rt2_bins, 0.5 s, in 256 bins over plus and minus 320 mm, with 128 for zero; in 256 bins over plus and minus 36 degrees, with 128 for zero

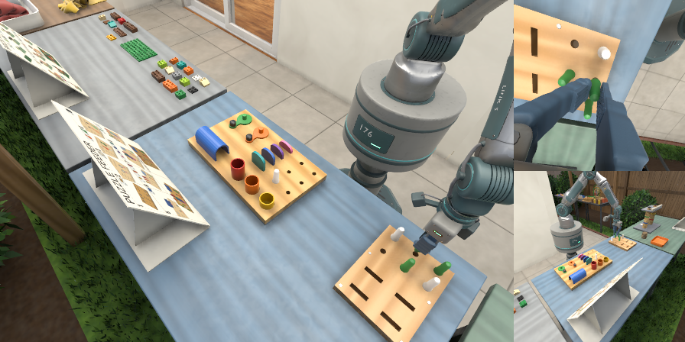R 434 331 85, -4 1 -100, -100 -1 4, 15. Base. Camera 948 294 729, -41 -47 -78, -76 65 1

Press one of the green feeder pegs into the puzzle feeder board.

0 154 91 139 128 128 128 230 128 128 128
